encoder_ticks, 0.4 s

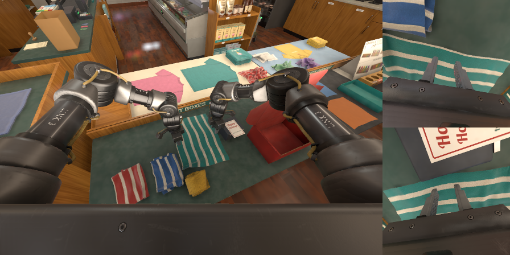R joints 85 9 -119 71 -62 2 44, 577 -147 855, 2 -5 -100, -94 -34 0, 36. L joints 87 7 -123 90 -54 -4 103, 495 78 855, 2 -5 -100, 94 34 0, 36. Torso joints 819. Base. Head 0 54. Camera 123 0 1505, 58 0 -81, 0 -100 0
3010,2152,695,2852,1339,2070,2549,36,3040,2131,651,3077,1433,2005,3216,36,819,0,0,2048,2047,2667

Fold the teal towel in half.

2980,2144,666,2843,1363,2041,2555,36,2999,2124,640,3064,1450,1972,3209,36,819,0,0,2048,2047,2667
